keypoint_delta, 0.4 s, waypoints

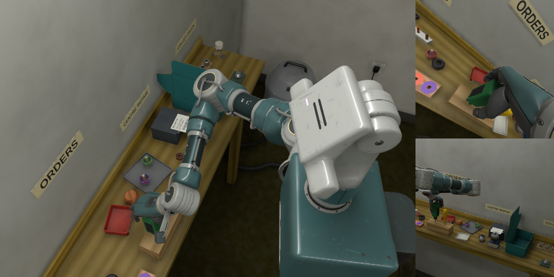R -171 1006 433, 0 100 2, -94 -1 33, 73, tips 15 3 124, 21 91 125, 4 91 125, -12 91 122, -28 91 109. Base. Camera 1185, 0 81 59, 100 0 0

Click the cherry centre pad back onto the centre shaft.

R492426509496499502504499499t500500500i500500500m500500500r500500500l500501500 B500500500
